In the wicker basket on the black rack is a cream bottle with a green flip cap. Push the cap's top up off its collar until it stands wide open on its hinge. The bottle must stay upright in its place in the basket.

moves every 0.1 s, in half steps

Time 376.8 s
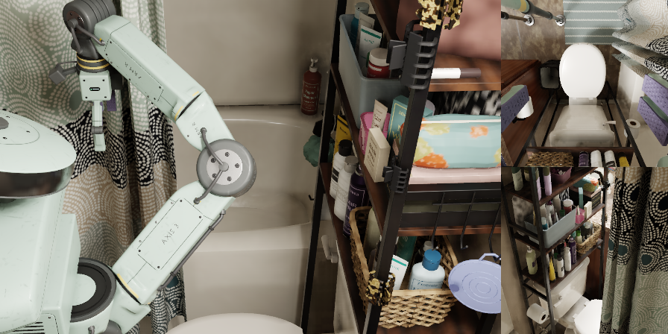C539 R434714540500600500493500600120e495696490

hold
R512504501504504498500
R528510503511510493500
R545516505517516488500
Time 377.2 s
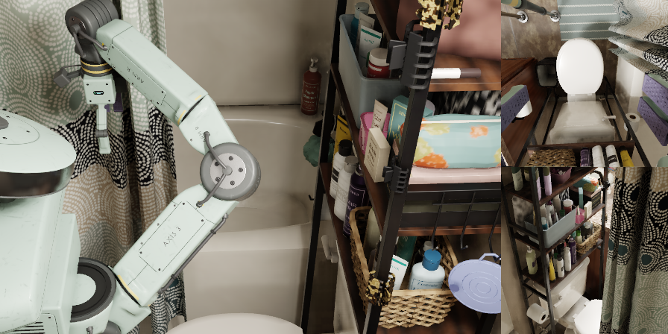C539 R438715540504600505497495600120e497696487

R557520506520520484500
R563522507522522481500
R565522505524524481500
R567522505524522483500
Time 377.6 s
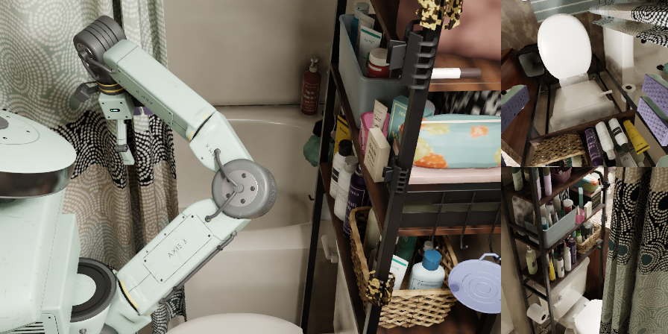C539 R452720542519596520512477597120e503696477

R569522505524522481500
R571522502522522481500
R572522500522522481500
R574522500522522481500e523514453
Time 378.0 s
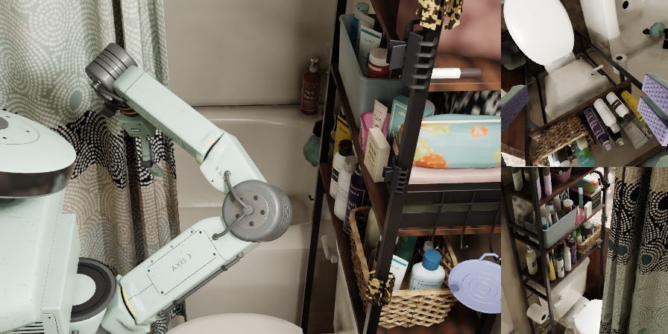C539 R467725542536588531523459588120e508698466

R578524500522524481500e521516453
R578522498522522483500e519516452
R580522495522522481500e518514448
R584524493524522481500e514514448
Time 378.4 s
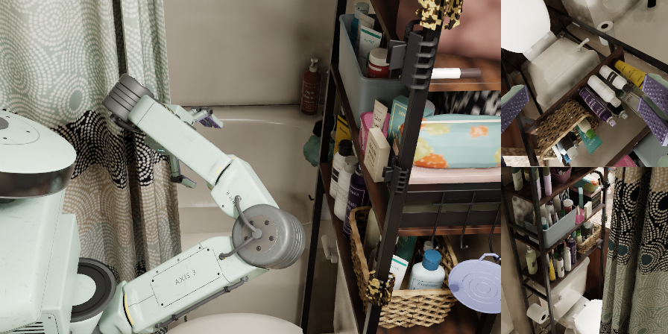C539 R485730541553576538531442575120e512701455

R584524493524522481500e514518448
R587522490524522481500e512520448
R589522488522522481500e511518451
R591522486522520481500e511520451
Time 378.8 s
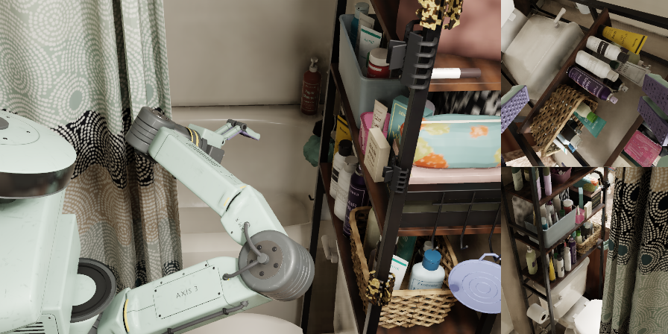C539 R501735539567563540533427560120e515705444

R593522482524520479500e509524451
R587522483522518481500
R579518483518516484500
R551510488513510491500
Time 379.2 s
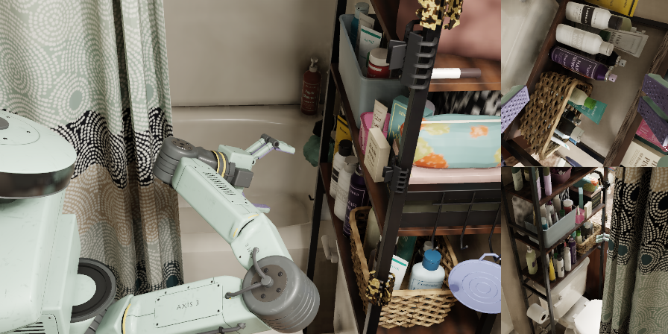C539 R520739536580547539529415543120e517710434

R521504494506504495500
R504502500502502498500
hold
R498500500
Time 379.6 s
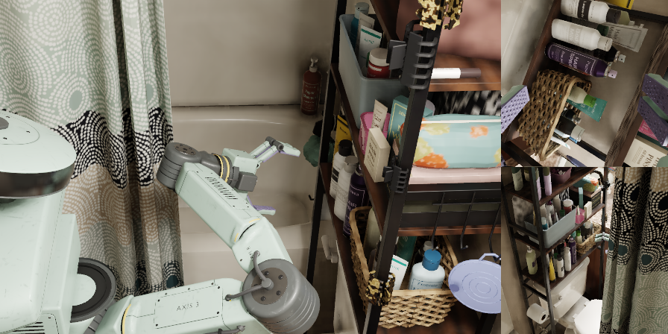C539 R523740535582544538528413540120e517711433

R500500500500500500460
R500500500502504498460
R500498500506510495460
R504498500507516491460
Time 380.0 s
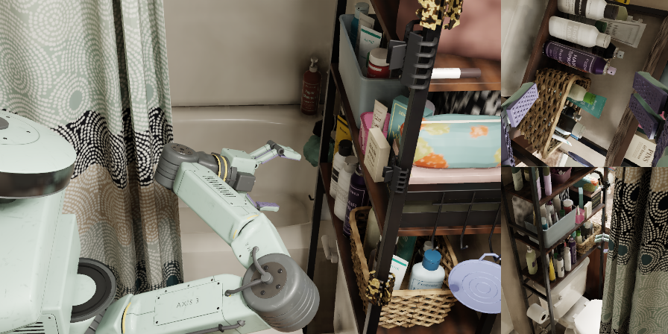C539 R523739535583542536528412538105e517710435

R508500499511522489460
R514502498513524489460
R522506498513522489460
R534508496511522487460
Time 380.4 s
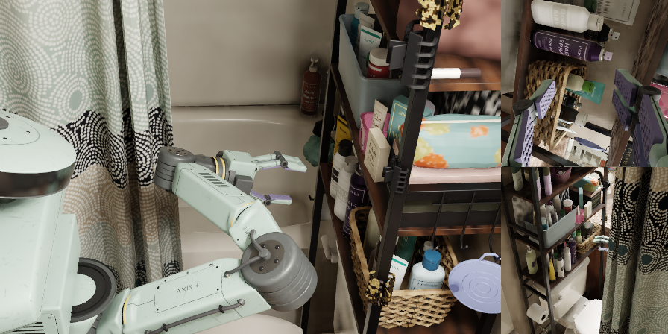C539 R527740534592530524525406524064e516707443

R542510495513522487460
R552510494513522487461
R561512491513520487500
R571512488515520486500
